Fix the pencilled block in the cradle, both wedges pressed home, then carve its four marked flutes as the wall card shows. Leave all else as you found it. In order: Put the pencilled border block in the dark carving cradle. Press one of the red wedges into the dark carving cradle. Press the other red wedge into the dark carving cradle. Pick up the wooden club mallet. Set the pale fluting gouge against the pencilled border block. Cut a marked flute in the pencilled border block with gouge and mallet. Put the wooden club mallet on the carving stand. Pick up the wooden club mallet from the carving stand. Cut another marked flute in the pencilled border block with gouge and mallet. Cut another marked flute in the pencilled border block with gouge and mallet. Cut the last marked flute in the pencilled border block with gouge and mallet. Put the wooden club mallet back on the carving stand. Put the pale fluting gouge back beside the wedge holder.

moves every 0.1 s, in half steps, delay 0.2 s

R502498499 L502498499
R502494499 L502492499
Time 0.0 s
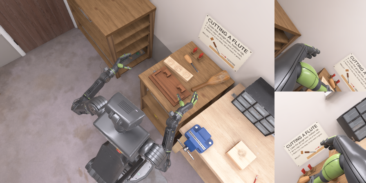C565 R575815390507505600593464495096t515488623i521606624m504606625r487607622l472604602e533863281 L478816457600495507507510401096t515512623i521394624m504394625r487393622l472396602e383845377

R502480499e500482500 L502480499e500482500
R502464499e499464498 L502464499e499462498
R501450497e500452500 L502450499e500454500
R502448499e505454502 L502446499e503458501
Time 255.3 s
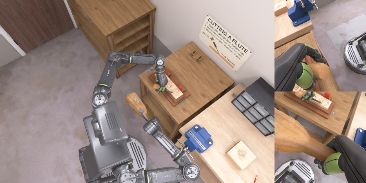C565 R507813337459591500573533560000t513549619i520542622m506535618r489544618l473546608e558777265 L525826408467594494443486581020t486468617i525439624m510428627r490457556l478459551e455773433

Lt523468490
hold
hold
L504494491501498497500t522472493i497509497m496521492
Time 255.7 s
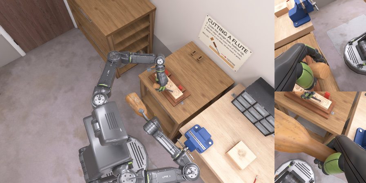C565 R507813337459591500573533560000t513549619i520542622m506535618r489544618l473546608e558777265 L525824408467594494443486581021t487469618i525438624m510428627r490457556l478459551e455772433

L511492487502496495500t522475495i498507498m496519493
L524488480502492492500t521477496i498507498
L533484473503488489500t518478496i498507498m496518493e506490499
Re500492500 L541482467504484486500t515477495m497517493
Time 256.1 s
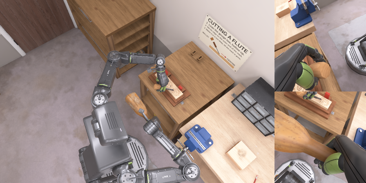C565 R507813337459591500573533560000t513549619i520542622m506535618r489544618l473546608e558777265 L527824406470595494441486580024t491471619i525435625m510428627r490457556l478459551e455772433

L545482462505482484500t512477495m497516494
L546488459505482484500t511477495i498508498
L547494457503484485500t510477495m498515495
L549504451503484485500
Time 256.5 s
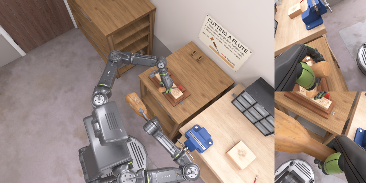C565 R507813337459591500573533560000t513549619i520542622m506535618r489544618l473546608e558776265 L537821400480598494431491572028t495473621i525434625m508428627r490457556l478459551e457770432

L551510443505484484500t510478495
L552514440505484484500i499507498
L554514439503484485500e538504486
L552514440503484485500m498514495e542500484
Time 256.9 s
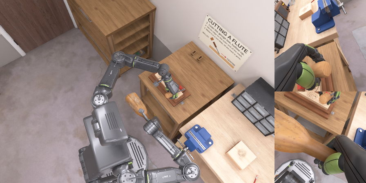C565 R507813337459591500573533560000t513549619i520542622m506535618r489544618l473546608e558776265 L548823389492600495422497563028t494473621i525434625m508428627r490457556l478459551e462771431

L552514440505484484500e547500482
L546520446505484484500
L541522453504486486500
L530528468501490490500
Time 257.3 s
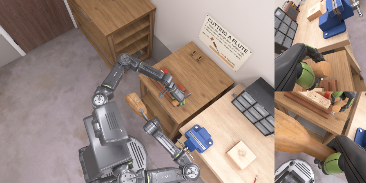C565 R507814337459591500573533560000t513549619i520542622m506535618r489544618l473546608e558777265 L560827377503600497415504553028t495473621i525434625m508428627r490457556l478459551e471772428

L521536480502492492500
L513544491502494495500
L510546497502496495500
L508546498502496495500
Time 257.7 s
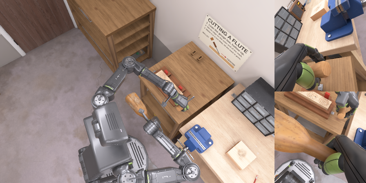C565 R507813337459591500573533560000t513549619i520542622m506535618r489544618l473546608e558777265 L566834371510600499412509547028t495473621i525434625m508428627r490457556l478459551e478775424

L506538499
L504528498501498497500
L501516497501498497500
hold
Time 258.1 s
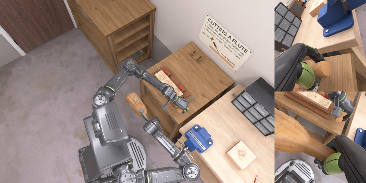C565 R507813337459591500573533560000t513549619i520542622m506535618r489544618l473546608e558777265 L568844371512599500411511545028t495473621i525434625m508428627r490457556l478459551e479781422

L498498496
hold
hold
L500506496
L502516495
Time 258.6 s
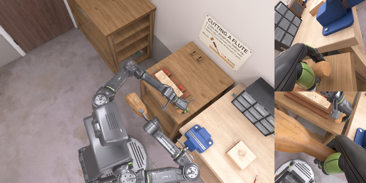C565 R507813337459591500573533560000t513549619i520542622m506535618r489544618l473546608e558777265 L569846371513599500411511544028t495473621i525434625m508428627r490457556l478459551e479783422

L502526495
L502530495
L500528496
L499520494
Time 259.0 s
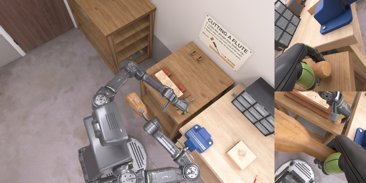C565 R507813337459591500573533560000t513549619i520542622m506535618r489544618l473546608e558777265 L569850371513599500411511544028t495473621i525434625m508428627r490457556l478459551e480785421

L500512496
L499504498
L497502499
hold
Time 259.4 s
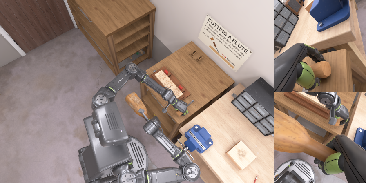C565 R507813337459591500573533560000t513549619i520542622m506535618r489544618l473546608e558777265 L570855370513599500411512544028t495473621i525434625m508428627r490457556l478459551e480788420

L499500498
hold
Lt508484497i499505499m500511497
Lt503494499i500502499m500504499
Lt500501500i500499500m500499500
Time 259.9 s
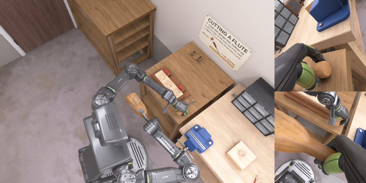C565 R507813337459591500573533560000t513549619i520542622m506535618r489544618l473546608e558777265 L570855370513599500411512544028t495473621i525434625m508428627r490457556l478459551e480788420

Lt500503500i500497500m499497500
Lt500504500i500495500m499495500
Lt510517502i499483500m499485498r500502504l500501503
Lt515518503i499482500m499486498r500501504
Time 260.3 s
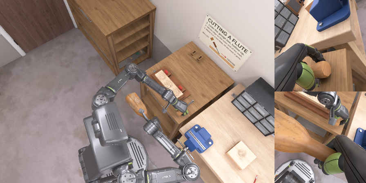C565 R507813337459591500573533560000t513549619i520542622m506535618r489544618l473546608e558777265 L570855370513599500411512544032t494476621i526432625m508426627r490457556l478459551e480788420

Lt515513502i498487500m499492499r500502507l501502506
Lt510505501m499499500l501501503
Lt506501501i499499500r500500503
Lr500500502l500500502
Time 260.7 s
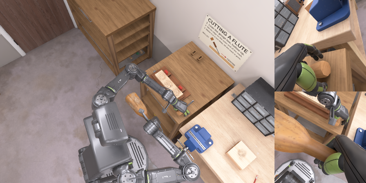C565 R507813337459591500573533560000t513549619i520542622m506535618r489544618l473546608e558777265 L570855370513599500411511544066t508493624i525414625m507411625r490459561l478460554e480788420

L499496498501502502500r500500502l500500503
L499496498501506502500t501499500r500500502l500500502
L499494498501512502500l500500502
L500492500502518504500
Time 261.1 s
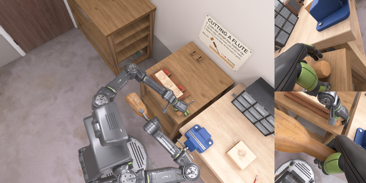C565 R507813337459591500573533560000t513549619i520542622m506535618r489544618l473546608e558777265 L570855370512599500411511545067t514494624i524413625m506412625r490460565l478461558e481788420

L501490502503522505500
L500488500503524505500
L500480500503526505500
L500472500503526505500
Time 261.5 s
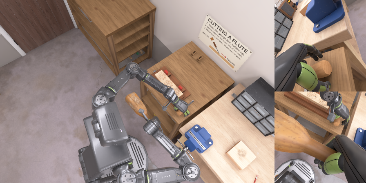C565 R507813337459591500573533560000t513549619i520542622m506535618r489544618l473546608e558777265 L570854371510600500417508555066t514493624i524413625m506412625r490459566l478461560e482785419

L501462502503524505500
L501452502503524505500
L500450500502522504500e515480494
L499456498502518504500
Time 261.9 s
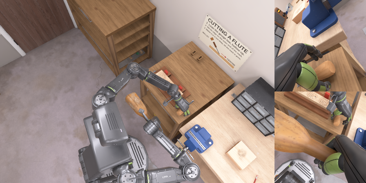C565 R507813337459591500573533560000t513549619i520542622m506535618r489544618l473546608e558777265 L570849372506600500428504570066t514493624i524413625m506412625r490459566l478461560e484783418

L499468498502512504500
L499478498501508502500
L499488498
hold
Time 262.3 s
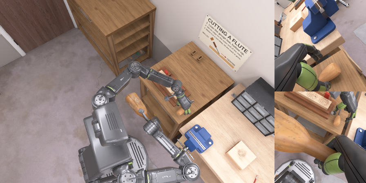C565 R507813337459591500573533560000t513549619i520542622m506535618r489544618l473546608e558777265 L570840372503600501438501579066t514493624i524413625m506412625r490459566l478461560e487779418

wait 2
Lt500502500i500497501m500499500r500501501
Lt500508500i499491501m499495500r500503512l501501504
Lt501514500i498486500m499488501r498492538l501500525
Lt501516499i498487498m498485500r497455553l497476545
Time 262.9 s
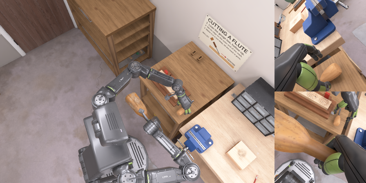C565 R507813337459591500573533560000t513549619i520542622m506535618r489544618l473546608e558777265 L570839372503600501440501580069t514494624i524410626m506411625r490460567l478461560e487779417

Li498492498m498488499r496438540l492441538
Li499497499r499451514l493439514
Rt509529482i497472478m499500501 Lr501474499l496462495
Rt508529481i498472479m498499500 Lm500499500r501488498l500487494
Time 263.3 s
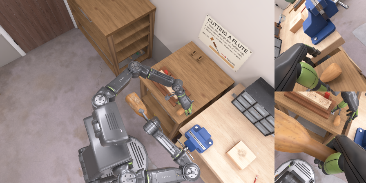C565 R507813337459591500573533560000t513549619i520542622m506535618r489544618l473546608e558777265 L570839372503600501440501580096t515511623i521396625m504395625r487411624l473419610e487779417

Ri498472480m498499501 Ll500495497
Lt500490501i500505501m500507500r500505499l500505503
Rm500500501 Lt500484501i500512501m500512500r500511500l500510505
Rt509531480i497472479 Lt500485501i500514501m500512500r500511500l500511505
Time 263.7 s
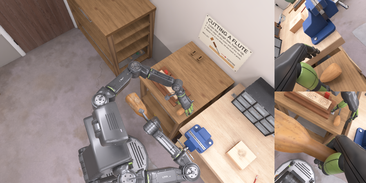C565 R507813337459591500573533560000t513548619i520542622m504534618r489544618l473546608e558777265 L570839372503600501440501580096t515511623i521395624m504394625r488394622l472398604e487779417

Rt509531481m501501500 Lt500488500i500512500m500512500r500512500l500511502
Ri498472479m500501500 Lt500494500i500511500m500512500r500512500l500505501
Ri497472479m501501500 Lt500494500i500504500m500505500r500505500l500503500
Li500504500m500505500r500505500l500501500
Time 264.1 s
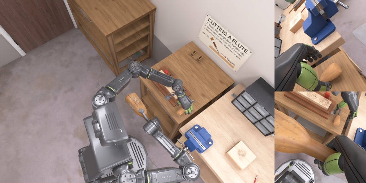C565 R507813337459591500573533560000t513548619i520541622m504534617r489544618l473546608e558777265 L570839372503600501440501580067t515493624i521412626m504411625r488410622l472414609e487779417

Lt500491500i500503500m500502500
Lt500499500m500503500
Lt500488499i500507500m500504500
Lt500503500i501500500m500501500
